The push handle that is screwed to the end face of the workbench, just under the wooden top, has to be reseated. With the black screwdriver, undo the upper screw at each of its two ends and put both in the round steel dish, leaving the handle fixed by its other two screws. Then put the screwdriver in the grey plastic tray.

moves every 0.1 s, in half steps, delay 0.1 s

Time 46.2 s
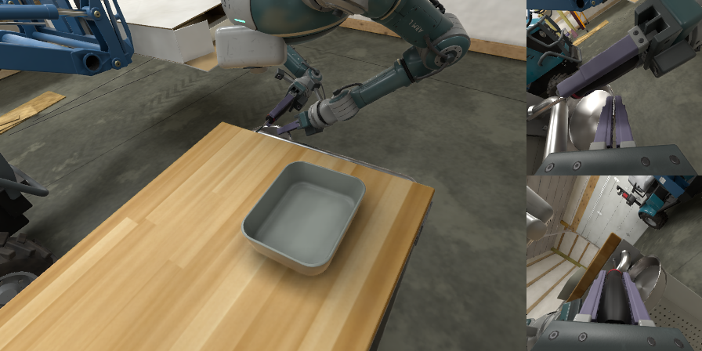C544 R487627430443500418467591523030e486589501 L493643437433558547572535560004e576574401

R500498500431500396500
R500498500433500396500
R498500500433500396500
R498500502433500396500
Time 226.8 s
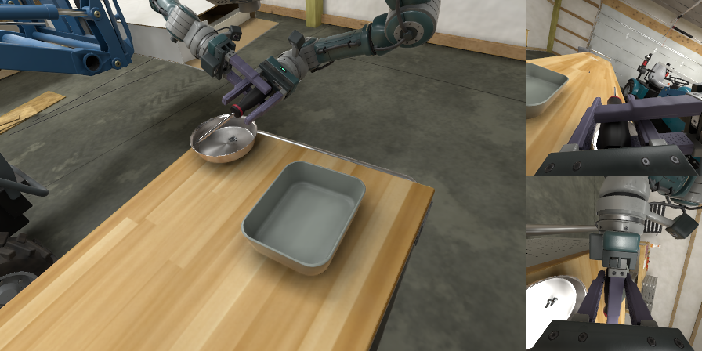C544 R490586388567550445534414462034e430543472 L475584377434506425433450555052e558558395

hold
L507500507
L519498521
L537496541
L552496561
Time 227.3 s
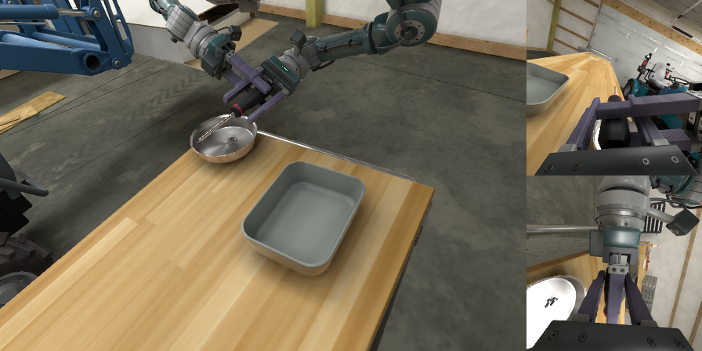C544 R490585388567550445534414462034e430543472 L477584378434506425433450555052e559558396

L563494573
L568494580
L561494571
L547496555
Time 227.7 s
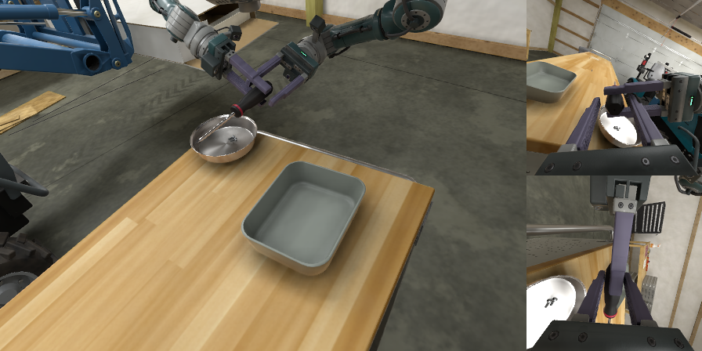C544 R490585388567550445534414462034e430543472 L488583392434506425433450555052e563554402

L528496532
L512498514
L503500504
hold
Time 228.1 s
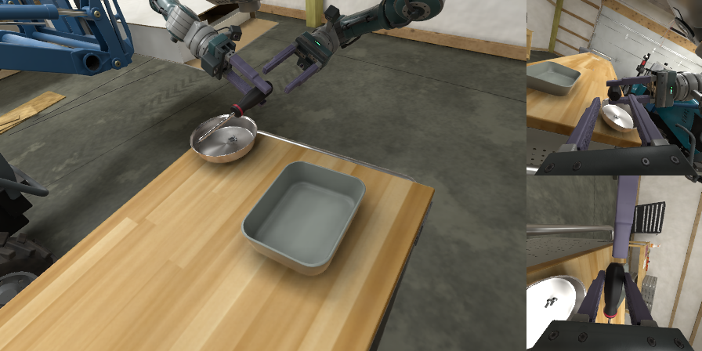C544 R490585388567550445534414462034e430543472 L495582399434506425433450555052e565551406

hold
R496502501497496506500
R487506504492490513500
R475512509484482526500
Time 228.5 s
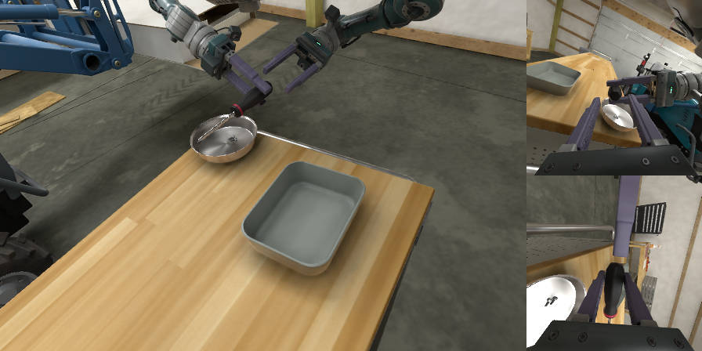C544 R490586389567551445536414464034e430543472 L495582400434506425433450555052e565551406

R464520513479474540500
R451526518471466555500
R443530521466460562500
R445526519468462560500
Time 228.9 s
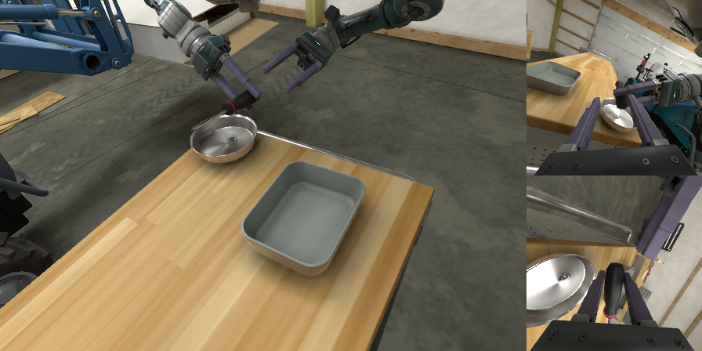C544 R482590391560561449565425487034e427540472 L495582399434506425433450555052e565551406

R453522516473468551500
R466514510481478536500 L494500497502502500500
R479510507487486522500 L486500496508508501500
R490506503494492511500 L471502490518516504500
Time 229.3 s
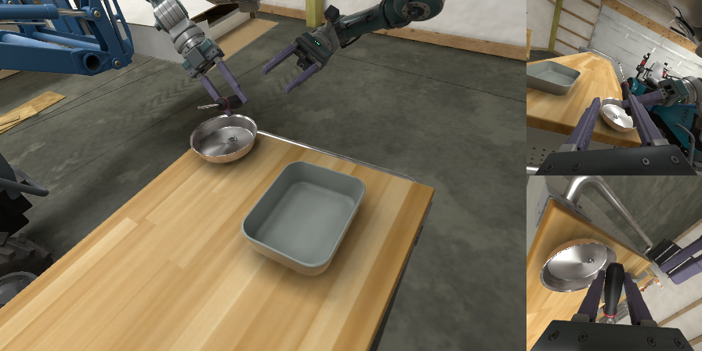C544 R474594395549570449585449513034e425537475 L495582399433507426434449555052e565551405

L458504484527524506500
R498500498500500500500 L446502481533528506500
L444500482535530507500
R500498500 L455500488527524506500
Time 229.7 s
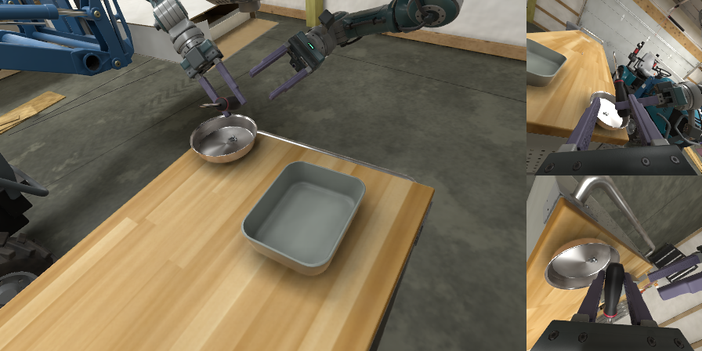C544 R473594395548571449586452515034e425536475 L486583396422517440445437554052e568551397

L471500492520516505500
L486500496510508503500
R500500500
L500500500
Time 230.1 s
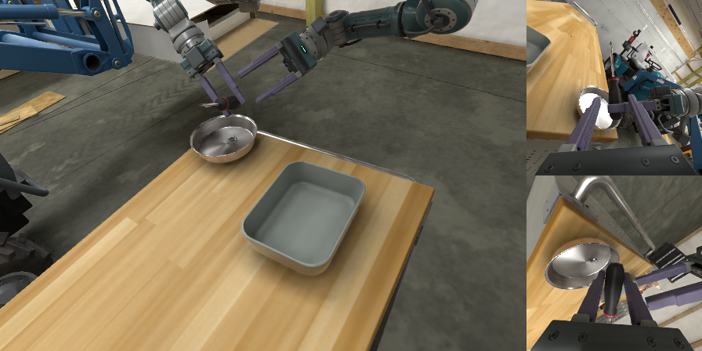C544 R473594395548571449586452515034e425536476 L481583395416522451452429551052e569551388

hold
hold
L493502495e493506493
L481506489
L462510479
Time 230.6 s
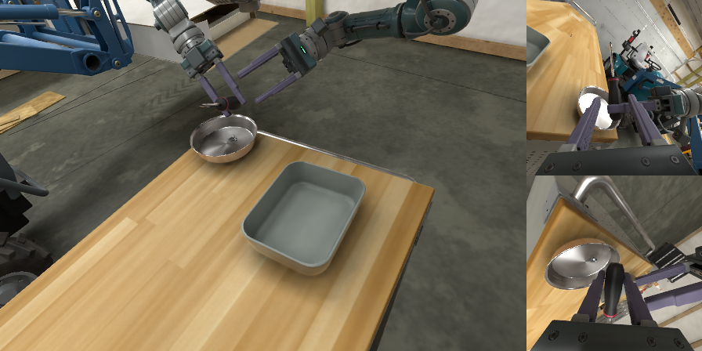C544 R473594395548571449586452515034e425536475 L480583394416521451452429551052e569552388

L451514471
L446514467
L452512469
L464508479
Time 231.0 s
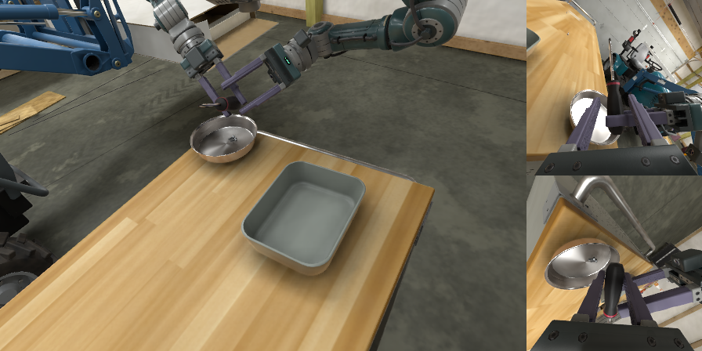C544 R473594395548571449586452515034e425536475 L471586389416521450452429552052e564555387

L480506487
L491504495
hold
hold
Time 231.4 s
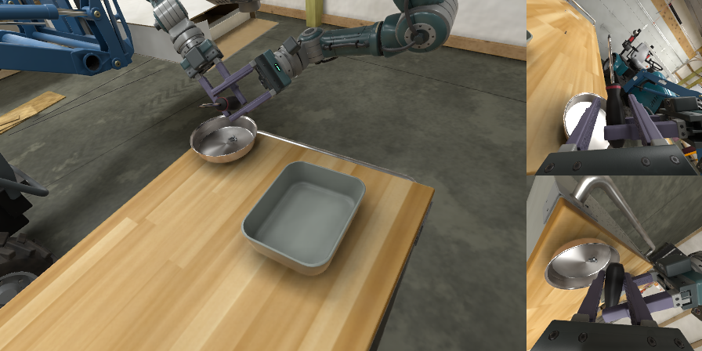C544 R473594395548571449586452515034e425536475 L467587387416521450452429551052e561557386

L500500500500500500460
L500500500500500500460
L500500500500500500460
hold
L500500500500500500460
L500500500500500500466
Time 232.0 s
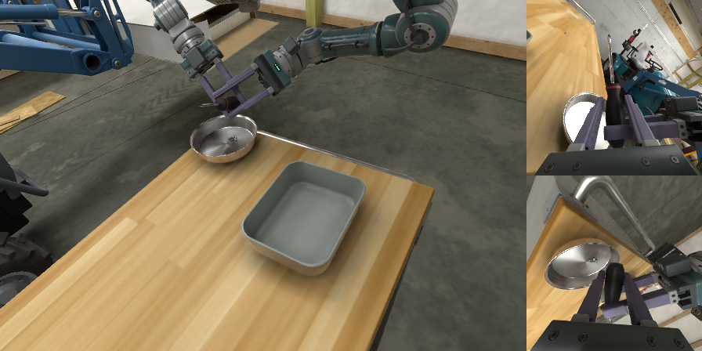C544 R473594395548571449586452515034e425536475 L466587387416521451452429551034e561557386

hold
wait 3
R500500500500500500514
hold
hold
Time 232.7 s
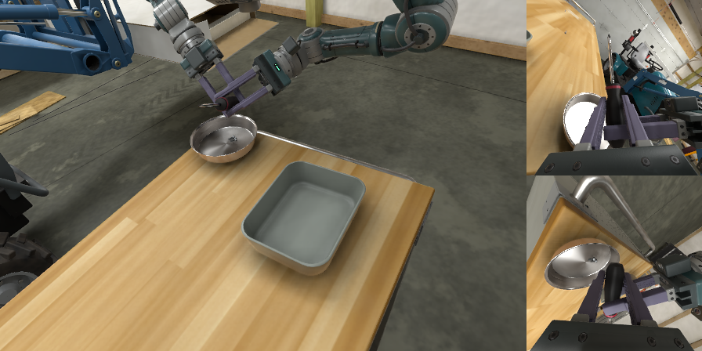C544 R473594395548571449586452515034e425536475 L466587387416521450452429551028e561557386

hold
hold
hold
R498496502
R493490507
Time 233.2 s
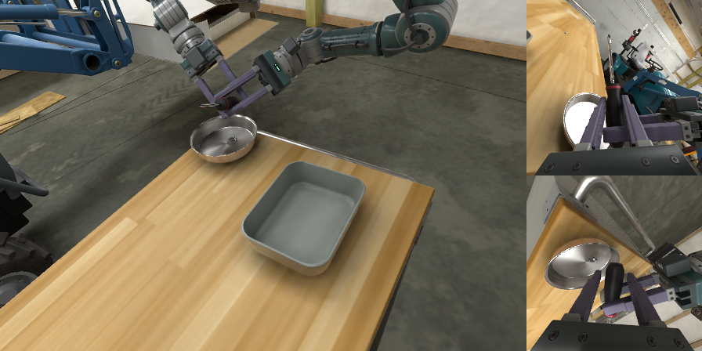C544 R473594395548571449586452515048e425536475 L466587387416521451452429551028e561557386

R486478516
R476464525
R474466525 Le494504487
R484480514e492478515 L500498500e480510467
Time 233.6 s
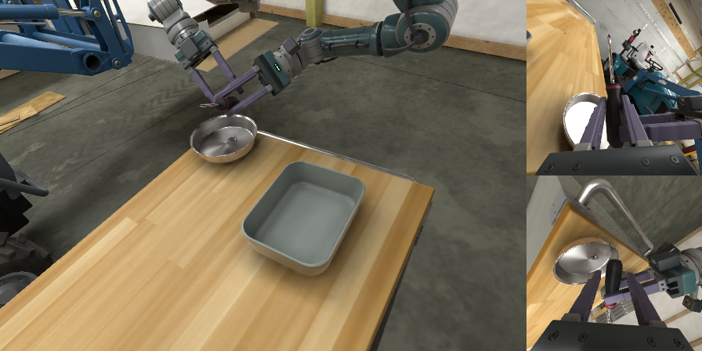C544 R470589398548571449587452515048e424533479 L467587387416521451452429551028e561557386

Le468514451
Le460514448
Le456512452
Le453508455
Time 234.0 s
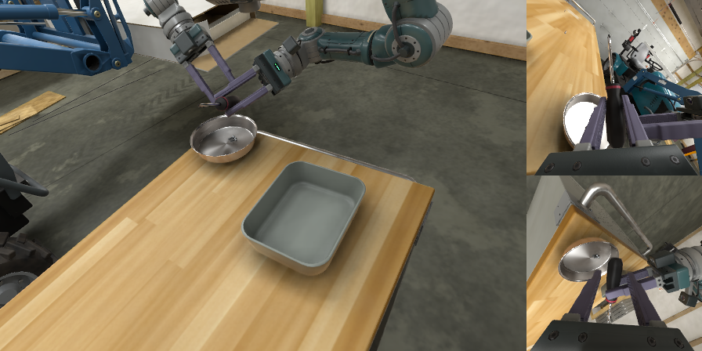C544 R469588399548571449586452515048e423531481 L467587387416521451452429552028e555560379

Le451506459
L500502500e449506461
Le448506467
R492488511 L500500498e459502472
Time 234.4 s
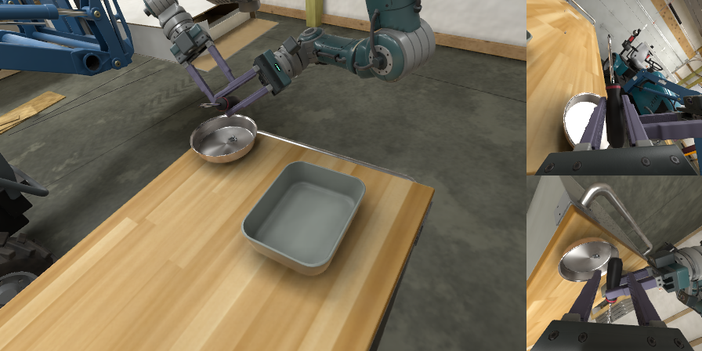C544 R469588399548571449586452515048e423531481 L467587387416521451452429552028e546561371

R479472523 L503496496500502500500e480498481
R467464538 L510492487496506503500
R462470545 L520484472491512505500
R463478552 L533476452485520506500
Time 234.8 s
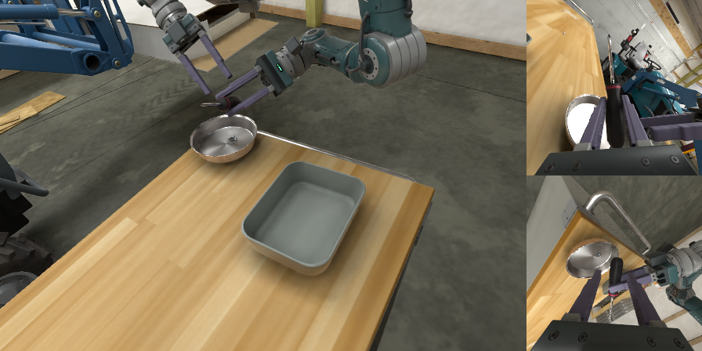C544 R464583405548571449587452515048e422527486 L468586385414519452454429554028e541561366

R463482554 L547472436479528505500
R468488546 L557476423474534501500
R475492535 L563486418469538490500
R485496518 L566496414467536475500
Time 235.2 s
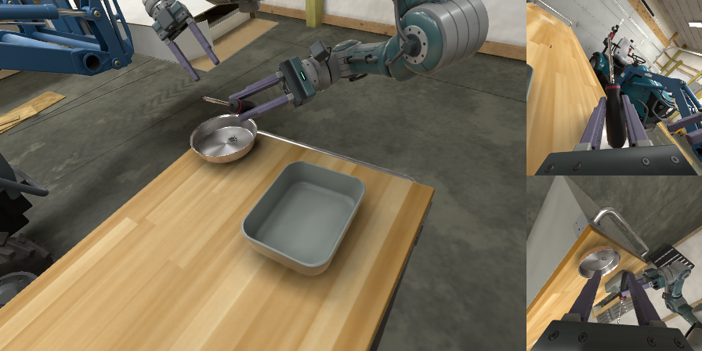C544 R457580414548571448586452515048e425522498 L477581372406513469468438572028e550548349

L568508412467534463500
R500500502 L566516414470528452500
L563522418473522446500
L561526423479514443500
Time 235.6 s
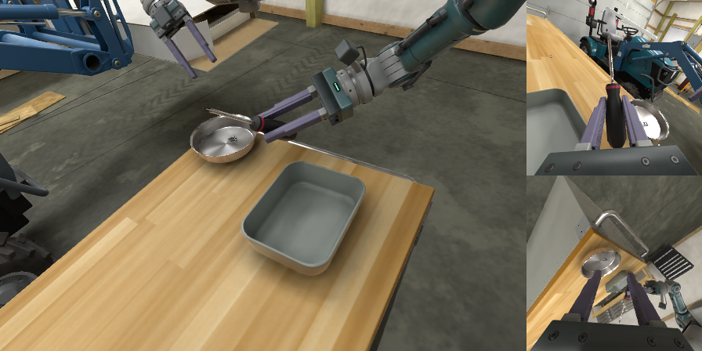C544 R456579416548571448586452515048e426521500 L490583355407533486473463589028e560520337

L558532429484508441500
L555538433488502440500
L553540438490498440500
L549536448493494447500
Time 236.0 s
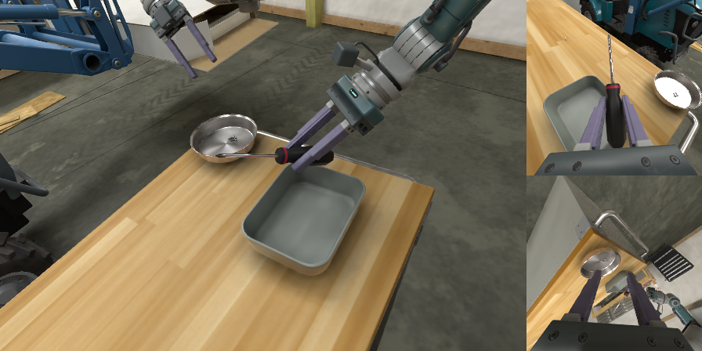C544 R456579416548571449586452515048e426520500 L501590341426565484468485593028e564501339

L542532455496492453500
L533524468499492466500
L523516479499494476500
L513510490500496486500
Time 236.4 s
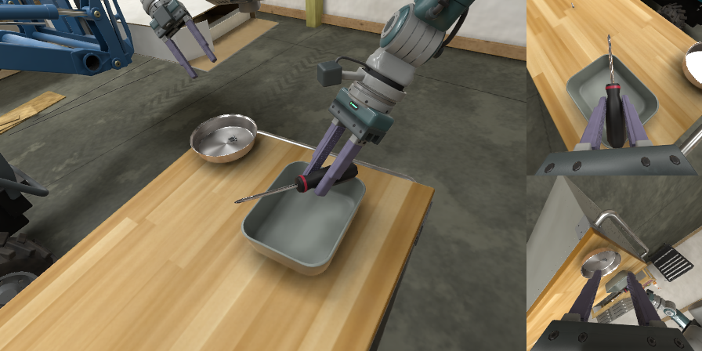C544 R456579416548571449586452515048e426520500 L508595333447583479461498592028e563496339

L507504495
hold
hold
hold
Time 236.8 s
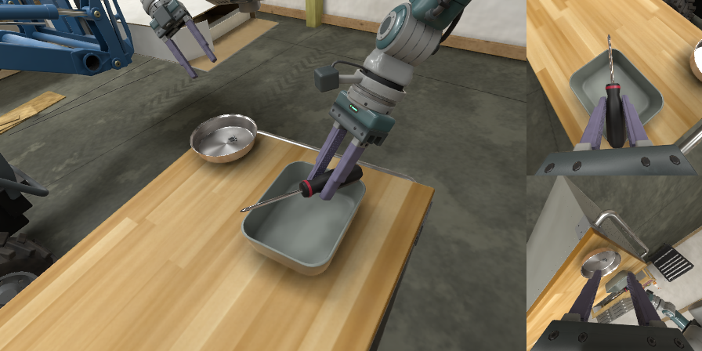C544 R456579416548571449586452515048e426520500 L509596332451585479460500592028e562495338

L500510500500502500500
L500520500500504500500
L500534500
L500542500500502500500
L500544500
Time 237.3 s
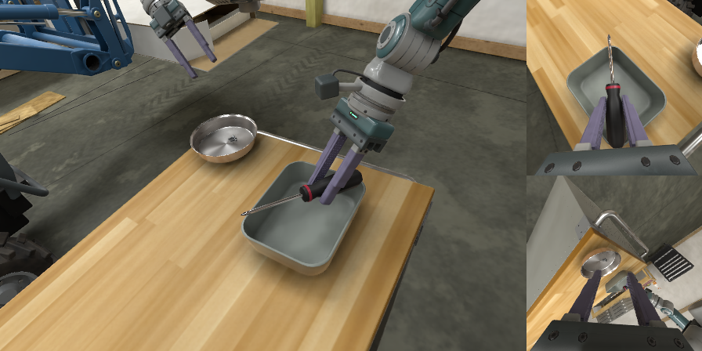C544 R456579416548571449586452515048e426520500 L509599332451585480462500592028e562499337

L500538500
L502530498
L502524500
L502516500
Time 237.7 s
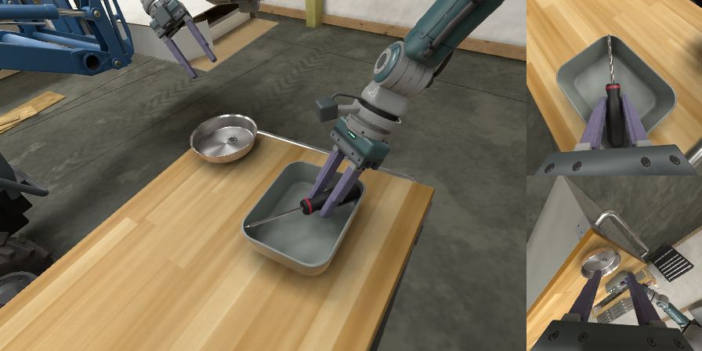C544 R456579416548571449586452515048e426520500 L509607332451585480462500593028e561506336

L500510500500500500519
hold
L500502500
hold
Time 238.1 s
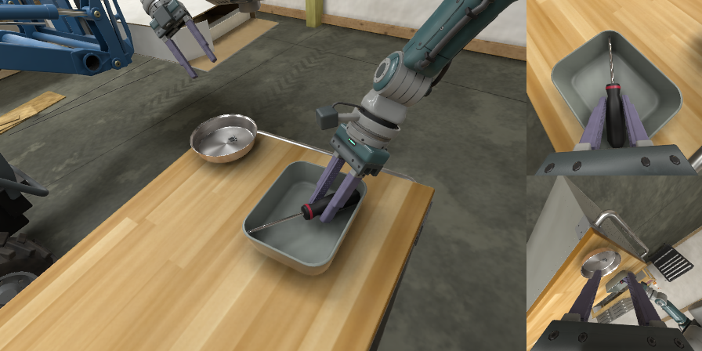C544 R456579416548571449586452515048e426520500 L509610332451585480462500593033e561509336

hold
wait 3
R500496500 L500496500
R500486500e498484498 L500486500e500486500
R500472500e498468498 L498472500e500472500
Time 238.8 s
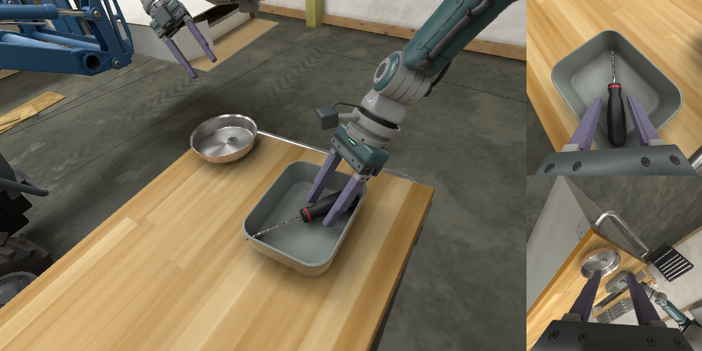C544 R456579416548571449586452515048e426520500 L509610332451585480462500593047e561509336

R500456500e500456500 L498456500e502458500
R500446500e500452502 L500446500e504446503
R500450500e500454500 L502450500e502450500
R500454500e500456500 L500454500e500454500
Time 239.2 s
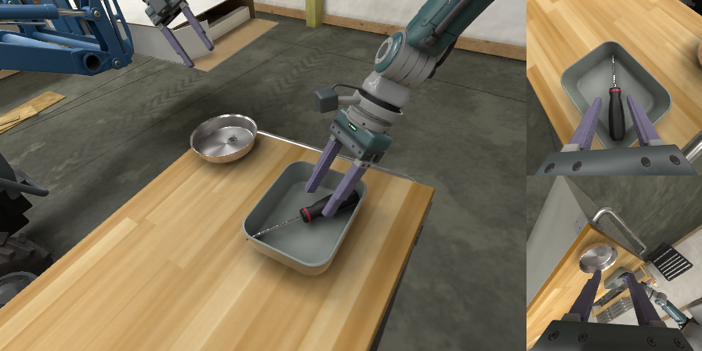C544 R456571416548571449586452515048e426513500 L509602332451585480462500593047e561501336

R500456500e500456500 L500456500e500456500
R500456500e500456500 L500456500e500456500
R500458500e500458500 L500458500e500458500
R500460500e500458500 L500460500e500460500
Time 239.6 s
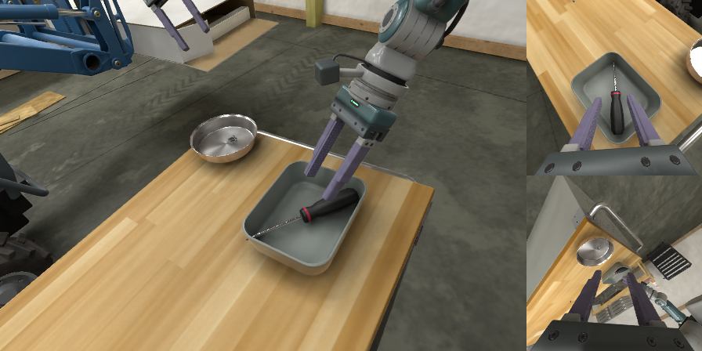C544 R456562416548571449586452515048e426504500 L509593332451585480462500593047e561492337

R500458500e500458500 L500458500e500458500
R500458500e500458500 L500458500e500458500
R500460500e500460500 L500460500e500460500
R500468500e500462498 L500468500e498466500
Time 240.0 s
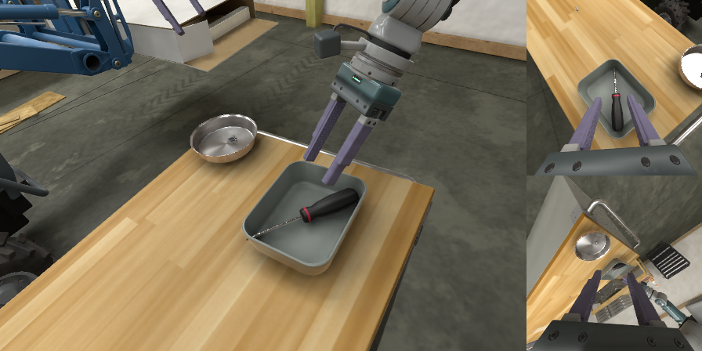C544 R456554416548571449586452515048e426496500 L509584332451585480462500593047e561483337

R500480500e501470496 L500480500e496478499
hold
R500500500 L500500500
hold
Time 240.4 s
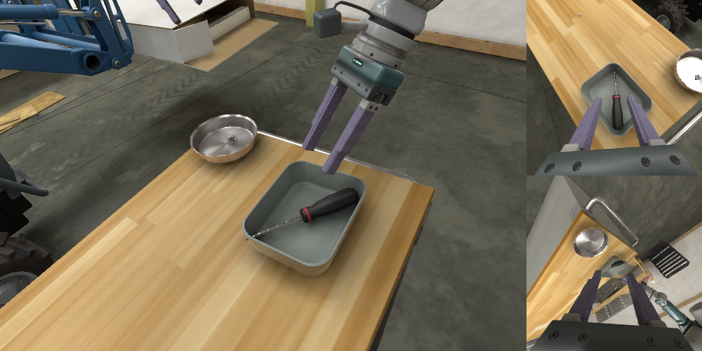C544 R456549416548571449586452515048e426490500 L509580332451585480462500593047e561479336

hold
hold
hold
hold
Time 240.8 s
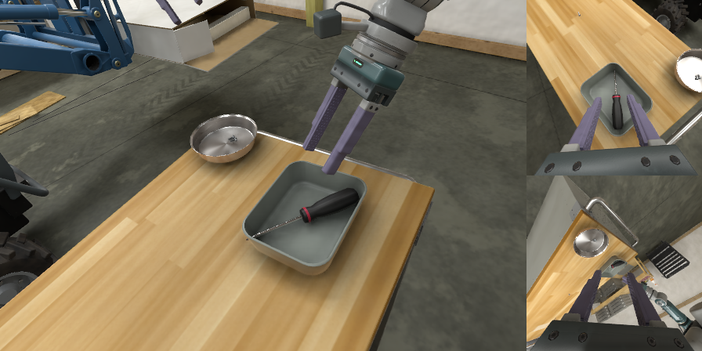C544 R456549416548571449586452515048e426490500 L509580332451585480462500593047e561479336

hold
hold
hold
hold
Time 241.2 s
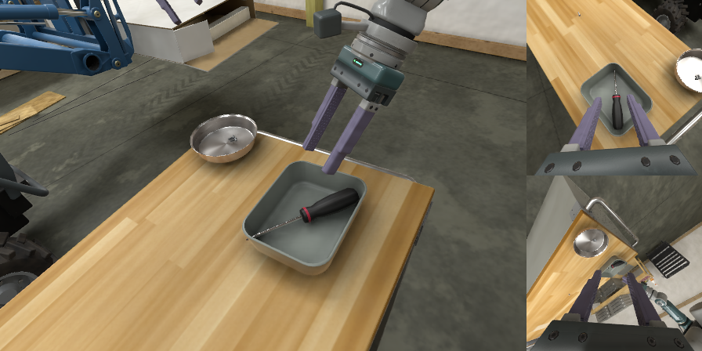C544 R456549416548571449586452515048e426490500 L509580332451585480462500593047e561479336

done
